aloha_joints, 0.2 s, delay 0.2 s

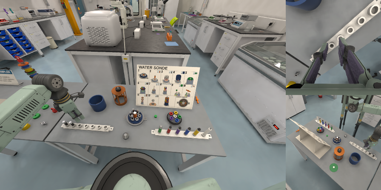R joints -88 97 84 106 81 94 42, 620 271 100, -1 -1 -100, -87 -49 1, 26. Torso joints 609. Base. Camera 235 -20 581, 69 -17 -71, -24 -97 0
[-1.541, 1.690, 1.458, 1.858, 1.414, 1.649, 0.731, 0.22, 0.609, 0.000, 0.000, 0.000]

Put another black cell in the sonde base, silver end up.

[-1.562, 1.663, 1.488, 1.712, 1.468, 1.641, 1.033, 0.22, 0.609, 0.000, 0.000, 0.000]
